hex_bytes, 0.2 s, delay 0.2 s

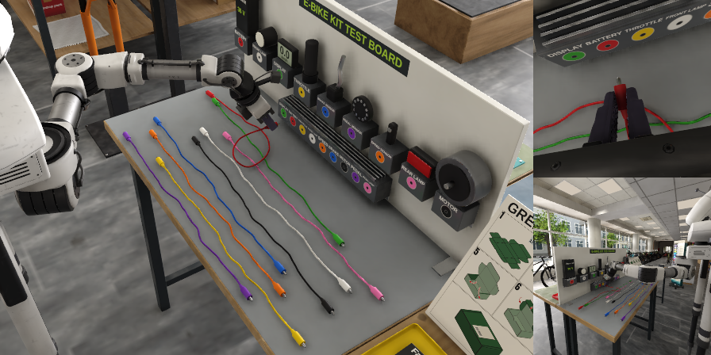R 11 965 1298, 44 87 22, 47 -1 -88, 12. Base. Camera 1036, 0 67 75, 100 0 0

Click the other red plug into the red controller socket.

8047F78148168007E4FFF800800800
